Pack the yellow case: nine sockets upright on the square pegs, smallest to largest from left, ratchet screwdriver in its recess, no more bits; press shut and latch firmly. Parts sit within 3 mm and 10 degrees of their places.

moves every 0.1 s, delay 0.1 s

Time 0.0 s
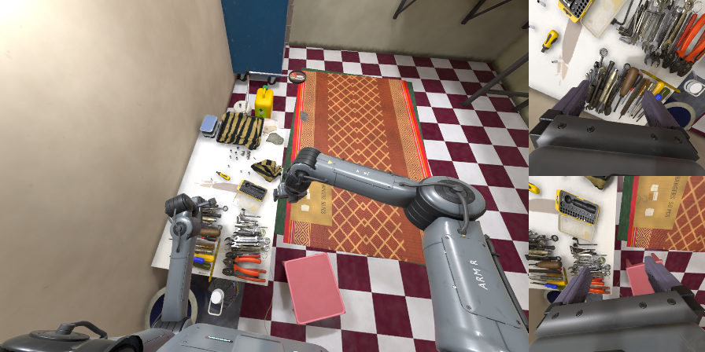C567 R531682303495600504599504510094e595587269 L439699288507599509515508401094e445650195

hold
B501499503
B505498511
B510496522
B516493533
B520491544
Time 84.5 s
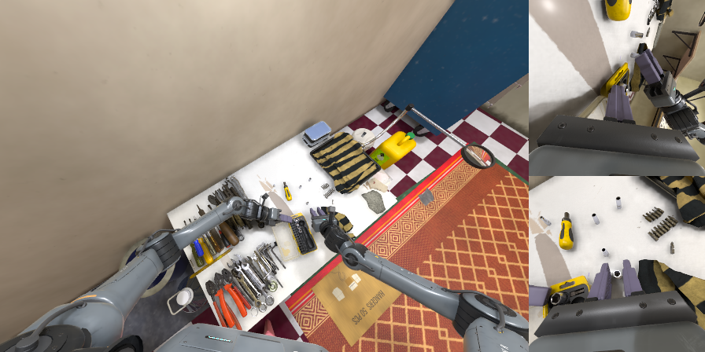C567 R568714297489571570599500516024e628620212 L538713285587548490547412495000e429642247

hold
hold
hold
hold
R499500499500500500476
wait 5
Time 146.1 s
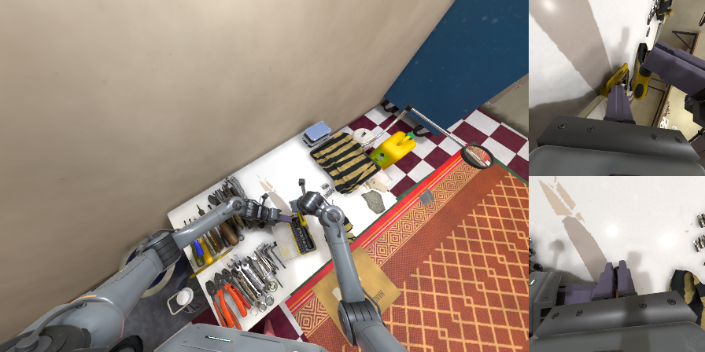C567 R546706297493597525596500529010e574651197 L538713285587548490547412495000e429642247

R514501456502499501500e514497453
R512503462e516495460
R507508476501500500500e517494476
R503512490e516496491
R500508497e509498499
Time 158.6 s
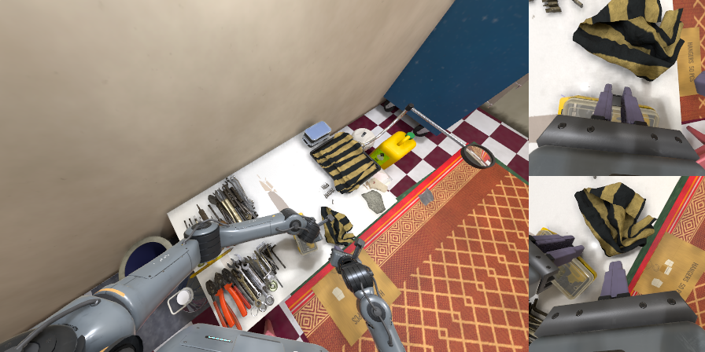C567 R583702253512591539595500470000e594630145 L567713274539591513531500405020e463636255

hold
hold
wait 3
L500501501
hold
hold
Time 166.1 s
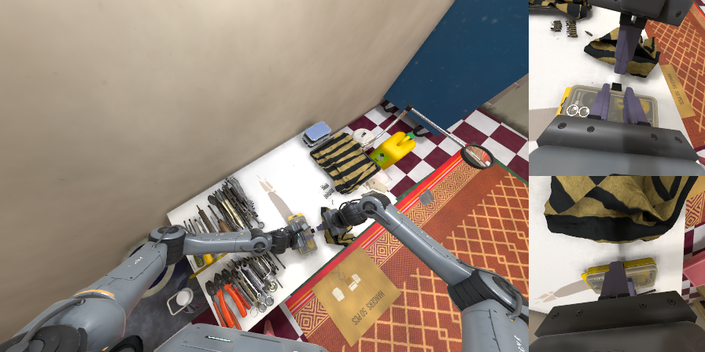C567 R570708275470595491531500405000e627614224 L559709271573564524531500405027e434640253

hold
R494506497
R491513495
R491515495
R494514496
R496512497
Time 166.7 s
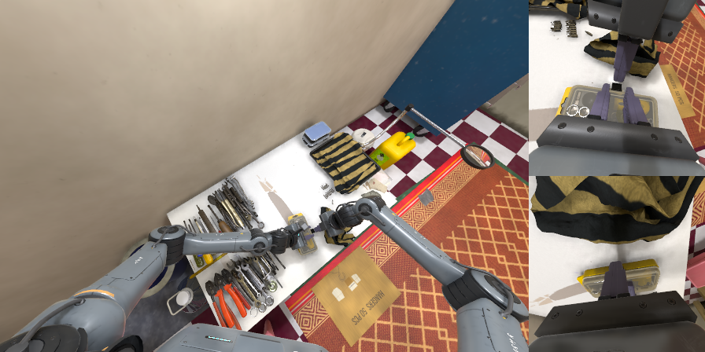C567 R567713274470595491531500405000e624617225 L559709271573564524531500405027e434640253

R498511497500499499500
R496510497
R494509496500500500500
R493508494
R494508493
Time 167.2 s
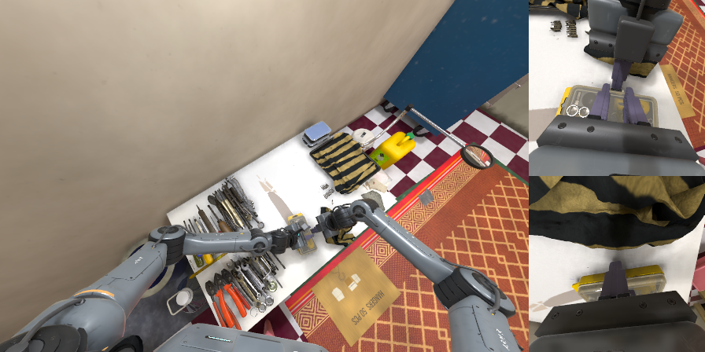C567 R565718273471595491531500405000e622619225 L559709271573564524532500405027e434640253

R495507493
hold
R495507493
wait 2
R498503496
R501499498
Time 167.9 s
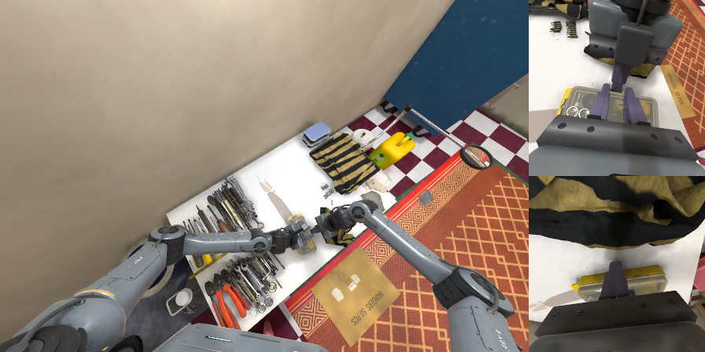C567 R565718273470595491531500405000e622619224 L559709271573564524531500405027e434640252

R507491501
R512484503 L494515496
R512481503 L500509499500500502500
R509483501 L503501501500500500500
R502489500 L500492500
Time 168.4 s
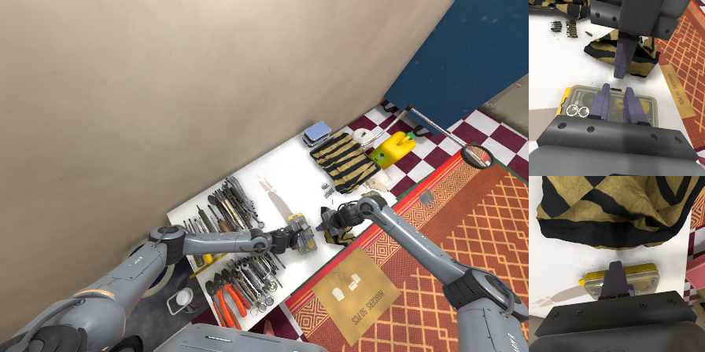C567 R570710275471595491531500405000e626615224 L559708271573564524531500405027e434640253

L497485500
R499500500 L497488501
hold
L501500500
hold
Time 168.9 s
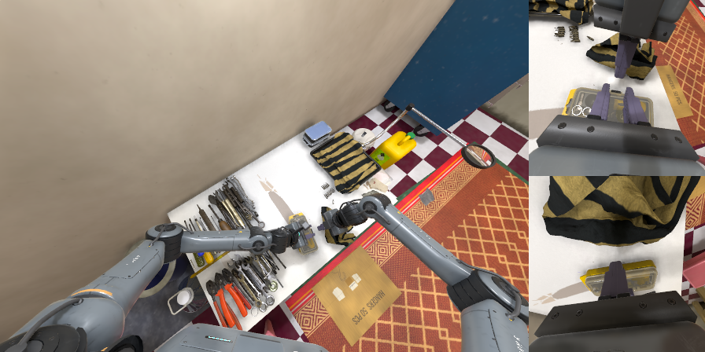C567 R571709275471595490532500405000e627614224 L559704271573564524531500405027e433639254

hold
hold
R500501502
R500501503
L500501500
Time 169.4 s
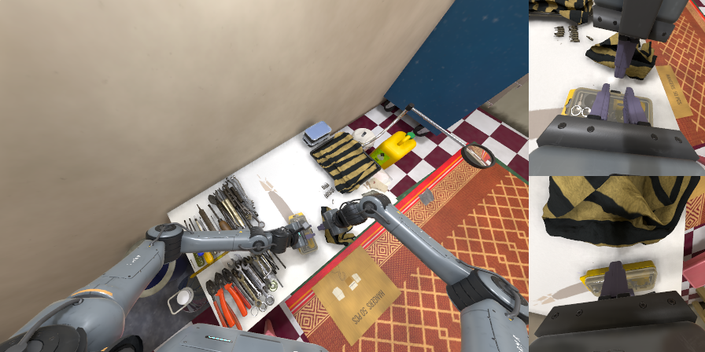C567 R571709275471595490532500405000e627615225 L559704271573564524531500405027e433639254

hold
hold
hold
R506492502500500500540 L492493498499500503540
R512484503500500500540 L484484495498500507540
R516478505500500500540 L479479494496500511540
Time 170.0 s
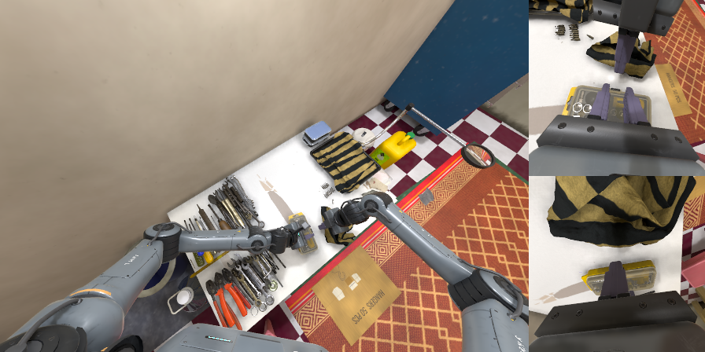C567 R573706276471595491532500405000e628612225 L555701270569568523532500405027e430638256

R516477506500500500540 L477478493496500512540
R513481505500500500540 L481481495497500509540e491497502
R509488502499500500540 L487487496498500506528
R504495500499500500537 L494494497
L498499499
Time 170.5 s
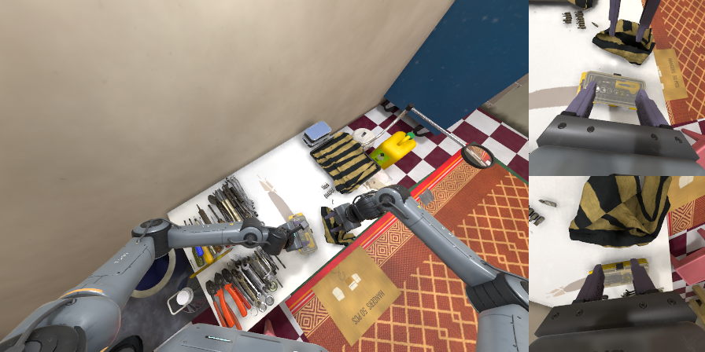C567 R579697278471595490532500405062e631608224 L547692268559578520532500405070e426636257

L499501500500500501500
hold
hold
R500500500
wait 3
L501500500
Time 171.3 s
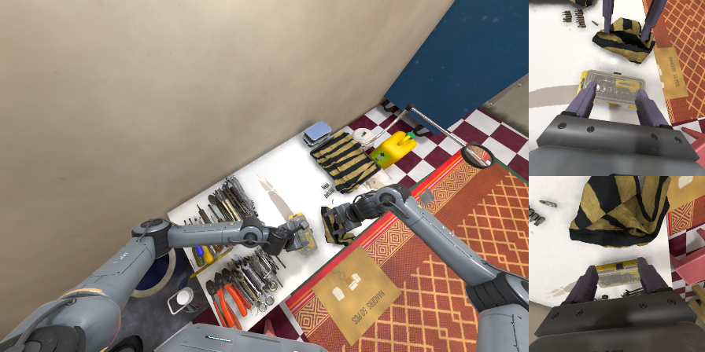C567 R579697278471595490532500405070e631608224 L547692267558579520532500405070e426636257

R501500500
L501499500
hold
hold
hold
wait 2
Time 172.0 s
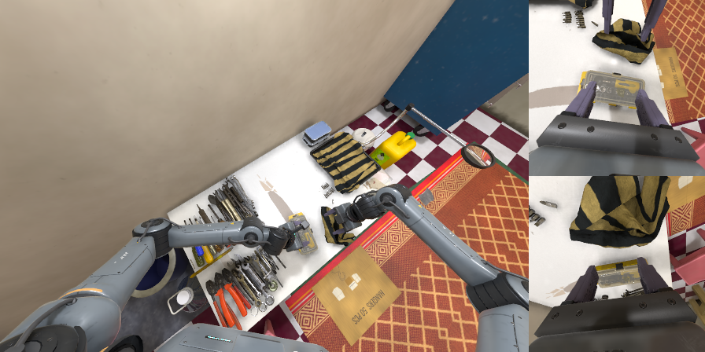C567 R579697278471595490532500405070e631608224 L547692268558579520532500405070e426636257

hold
hold
hold
hold
hold
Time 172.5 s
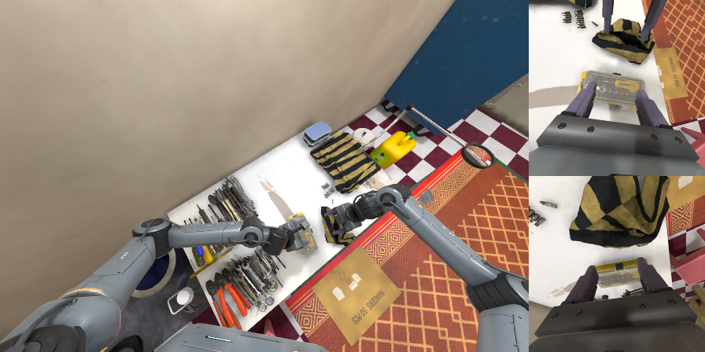C567 R579697278471595490532500405070e631608224 L547692268558579520532500405070e426636257

done
